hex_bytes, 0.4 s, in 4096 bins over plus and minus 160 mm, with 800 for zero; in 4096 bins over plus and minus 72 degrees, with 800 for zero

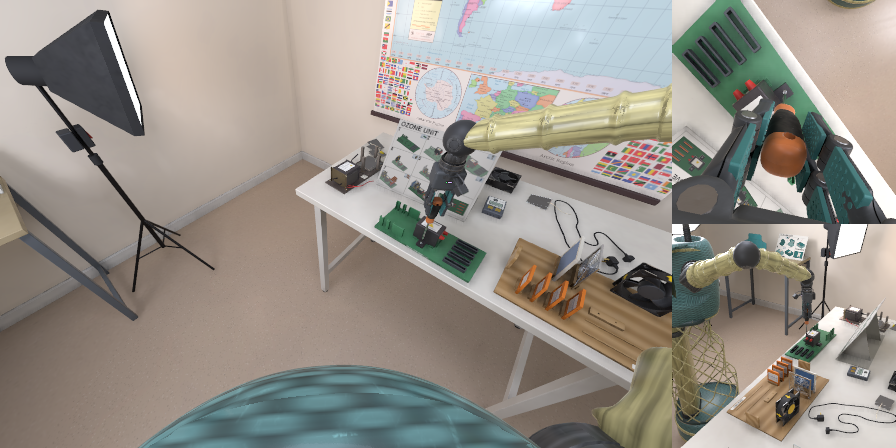R 310 526 589, 1 100 4, -100 0 10, 31. Camera 731, 0 72 70, 100 0 0

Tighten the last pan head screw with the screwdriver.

80980284E80080F7EDCE4
